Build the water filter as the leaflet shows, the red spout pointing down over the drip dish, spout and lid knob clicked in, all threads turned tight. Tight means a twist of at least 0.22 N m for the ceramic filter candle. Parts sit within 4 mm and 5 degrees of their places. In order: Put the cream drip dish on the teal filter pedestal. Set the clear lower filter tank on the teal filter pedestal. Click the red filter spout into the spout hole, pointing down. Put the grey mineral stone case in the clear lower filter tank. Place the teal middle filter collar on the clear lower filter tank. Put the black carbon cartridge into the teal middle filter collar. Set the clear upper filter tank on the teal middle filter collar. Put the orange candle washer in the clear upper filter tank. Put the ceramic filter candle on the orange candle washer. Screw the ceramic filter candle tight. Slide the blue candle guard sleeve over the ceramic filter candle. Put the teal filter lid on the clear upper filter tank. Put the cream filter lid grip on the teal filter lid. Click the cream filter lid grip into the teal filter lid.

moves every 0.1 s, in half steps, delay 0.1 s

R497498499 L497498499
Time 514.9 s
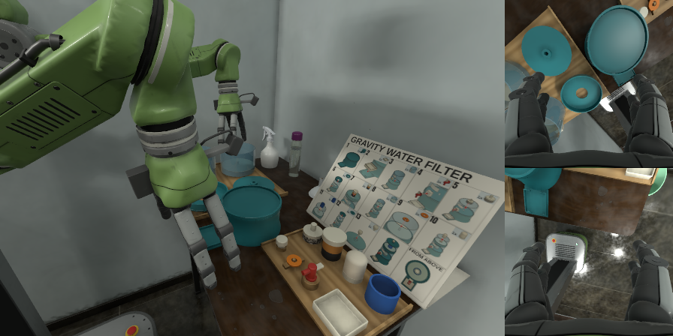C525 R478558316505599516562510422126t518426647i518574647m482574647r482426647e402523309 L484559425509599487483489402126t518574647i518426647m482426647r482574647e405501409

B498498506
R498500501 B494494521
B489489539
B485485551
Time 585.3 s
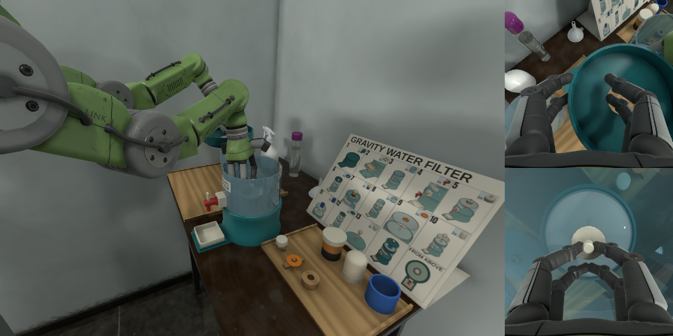C525 R494584398514599495468499405009t518487645i518512645m482504643r482494643e455528330 L485554452558579480467500405044t518530647i518470647m482466647r482536647e403523404

Rt500506498i500492497m500493497r500507497
R498498496t500499500i500501500m500501500r500499500
Rt500499500m500501500r500499500
Rt500498500i500501500m500501500r500499500
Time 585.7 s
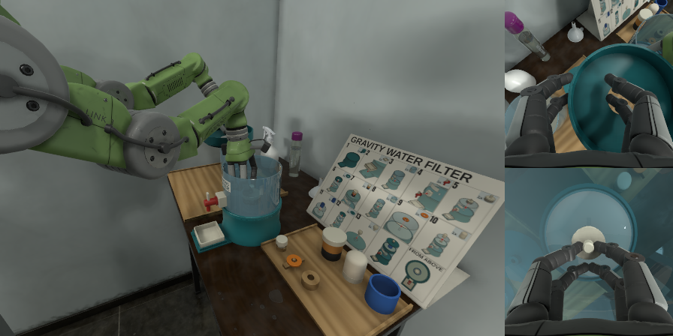C525 R494584398514599495468500405013t518485646i518514646m482506644r482493644e455528330 L485554452558579480467500405044t518530647i518470647m482466647r482536647e403523404

Rt500498500i500501500m500502500r500498500
Rt500494500i500505500m500507501r500493501
Rt500492500i500509500m500514501r500488501
Rt500495501i500507501m500514502r500488502
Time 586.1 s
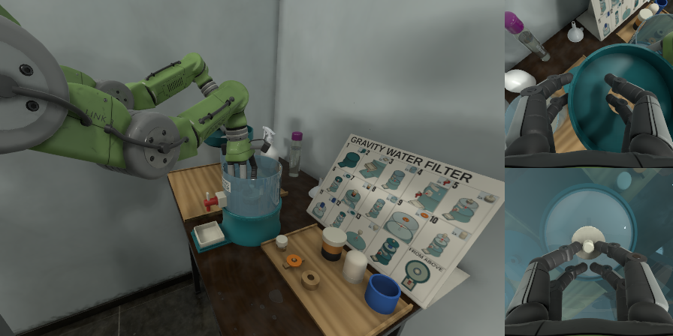C525 R494584398514599495468500405021t518480646i518517646m482510644r482488645e455528330 L485554452558579480467500405044t518530647i518470647m482466647r482536647e403523404

Ri500505501r500491502
Rt500499500m500505501r500495501 Li500506500
Rm500503501
Rr500498500
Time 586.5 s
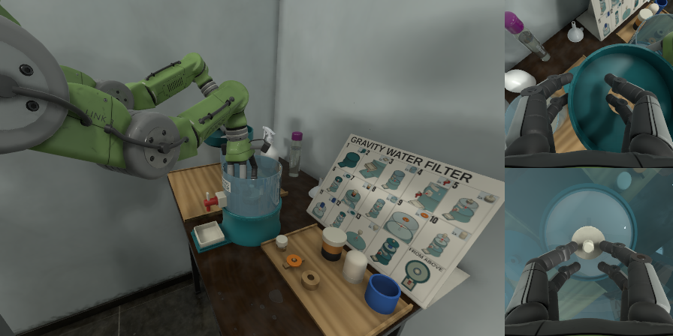C525 R494584398514599495468500405031t518477647i518523647m482522646r482478646e455528330 L485554452558579480467500405044t518530647i518470647m482466647r482536647e403523404

R501496497 Li500506499
R501492497
R500476496
R500460496 Li500506498
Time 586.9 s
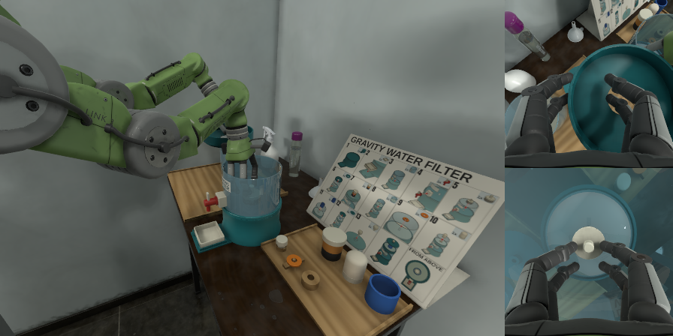C525 R494583398514599495468500405032t518476646i518524647m482523646r482476646e455528330 L485554452558579480467500405044t518530647i518470647m482466647r482536647e403523404

R502440495
R506424493501500497500
R517420484501498493500
R531424474502498490500
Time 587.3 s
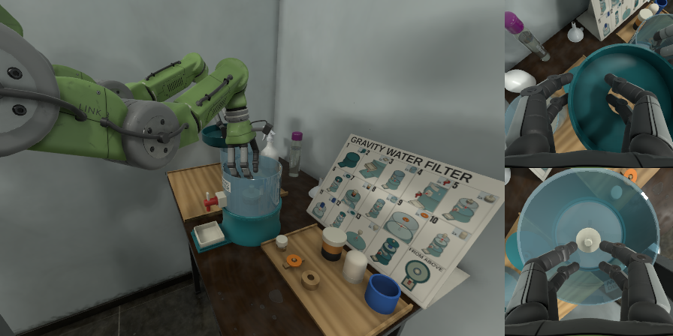C525 R495570397516599496468501405032t518476646i518524647m482524647r482476646e455524330 L485554452558579480467500405044t518530647i518470647m482466647r482536647e403523404

R549432460503498486500 Li500505499
R564442450505498481500
R571462442503498477500
R575482441502496478500
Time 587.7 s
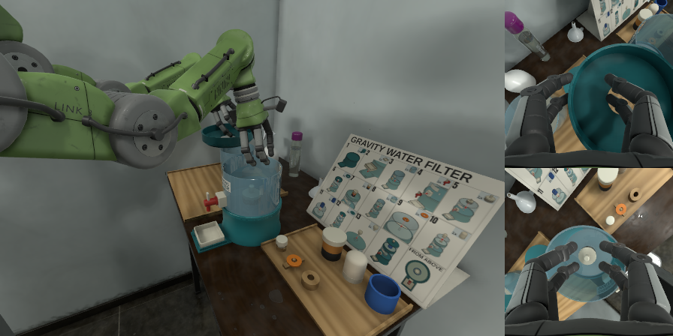C525 R507556389527596500470509405032t518476646i518524647m482524647r482476646e456522325 L485554452558579480467500405044t518530647i518470647m482466647r482536647e403523404

R578506444500496480500
R579528446498498484500
R578550448494496485500
R575562452493492483500
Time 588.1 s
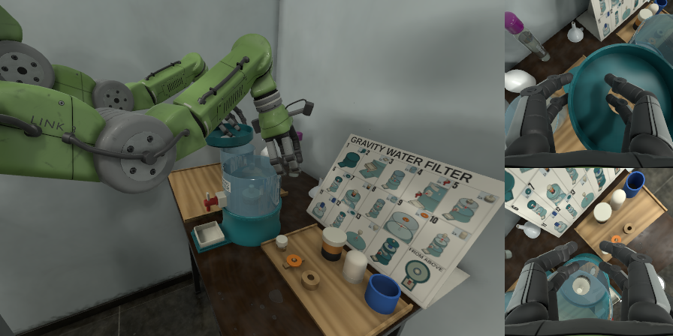C525 R525559377540592500474511404032t518476646i518524647m482524647r482476646e457526318 L485554452558579480467500405044t518530647i518470647m482466647r482536647e403523404

R572570455490488482500
R569574458487486479500
R563574465486484478500
R555570471487484479500
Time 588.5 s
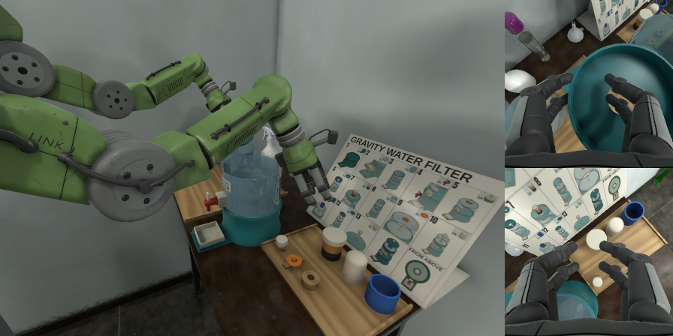C525 R541574368551586497484506401032t518476646i518524647m482524647r482476646e458532313 L485554452558579480467501405044t518530647i518470647m482466647r482536647e403523404

R543554478490488482500
R530540483493490488500t500497500i500504500m500504500r500497500
R516522491497494493500t500491500i500509500m500509500r500491500
R507510495498498496500t500486500i500514500m500514500r500486500
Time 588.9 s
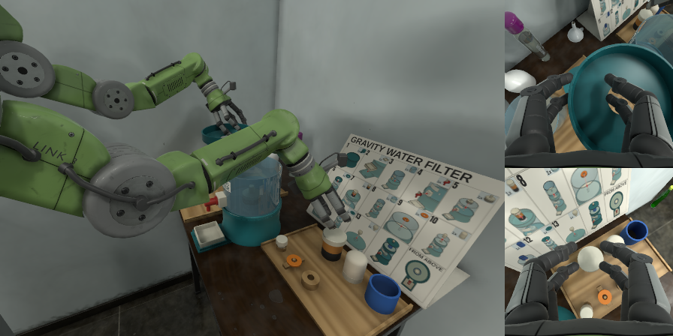C525 R550585364560580496493500400035t518474646i518526647m482525647r482475646e458536311 L485554452558579480467501405044t518530647i518470647m482466647r482536647e403523404

R501502497t500484500i500517500m500517500r500483500
Rt500487500i500514500m500514500r500487500
Rt500493500i500508500r500492500
hold
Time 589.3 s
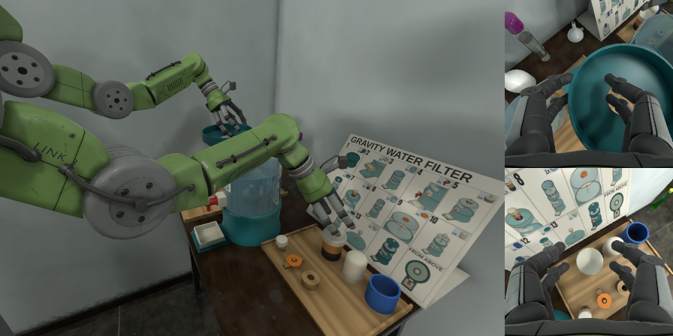C525 R551585364561579496493500400071t518456646i518543647m482543647r482457647e458536311 L485554452558579480467501405044t518530647i518470647m482466647r482536647e403523404

Rm500501500
Li500504499
L497498497498500501500
L497496497496498502500
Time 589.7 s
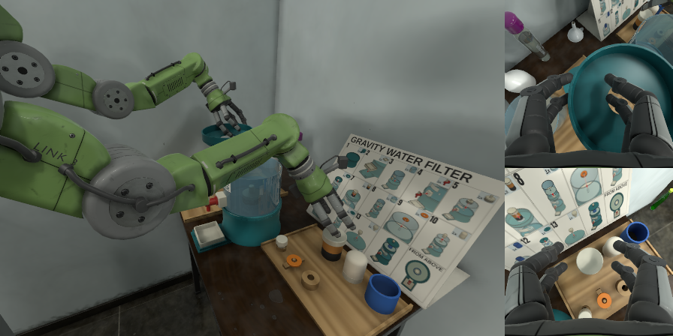C525 R551585364561579496493500400073t518455646i518544647m482545647r482456647e458536311 L485554452558579480467500405045t518530647i518469646m482466647r482536647e403523404

L497496497497498503500
hold
hold
R501510497 L504496488
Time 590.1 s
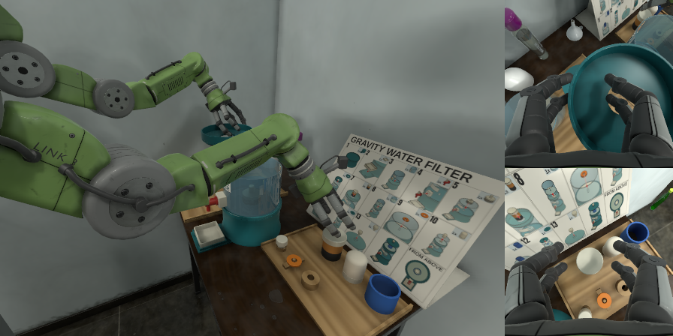C525 R551585364561579496493500400073t518455646i518544647m482545647r482456647e458536311 L485554452557580479468498405045t518530647i518469646m482466647r482536647e404522404

R505524496 L510496472
R509540496e505500502 L521496450502500499500e505516476
R514548496 L531496429e504518464
R511538495e509498507 L541494411504502498500e507518458
